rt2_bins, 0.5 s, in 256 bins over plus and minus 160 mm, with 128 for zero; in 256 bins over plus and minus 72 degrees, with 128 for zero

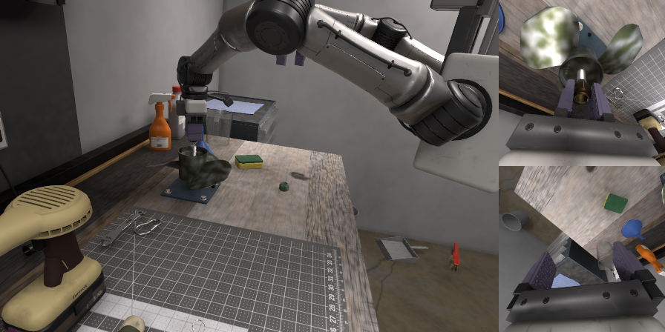R 613 22 379, 0 0 -100, 0 100 0, 94. L 570 464 178, 0 0 -100, -90 44 0, 26. Camera -118 933 438, 64 -66 -38, -69 -72 9

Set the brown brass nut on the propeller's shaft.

0 128 129 128 128 128 128 0 127 129 116 128 128 128 254
